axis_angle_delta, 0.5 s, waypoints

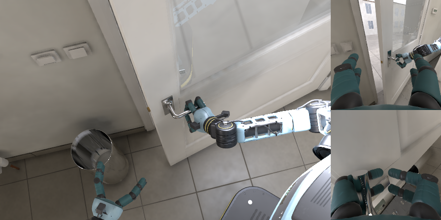R 514 -183 954, 75 -20 -62, -45 53 -72, 8, tips 19 -12 109, 19 12 109, -19 12 109, -19 -12 110. L 537 143 1166, 21 -98 -7, -98 -20 -5, 112, tips 19 66 131, 19 -66 131, -19 -66 131, -19 66 131. Camera 255 184 2309, 23 -23 -95, -84 -54 -8

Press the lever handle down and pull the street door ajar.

right position: -6.3 1.5 1.4; rotation: -0.78 0.54 0.30 14.0; gripper: 2.1; thumb: 0.0 -0.8 0.0; index: 0.0 0.8 0.0; middle: 0.0 0.8 0.0; ring: 0.0 -1.1 -0.1
left position: 0.0 0.0 0.0; rotation: 0.77 0.01 0.63 0.1
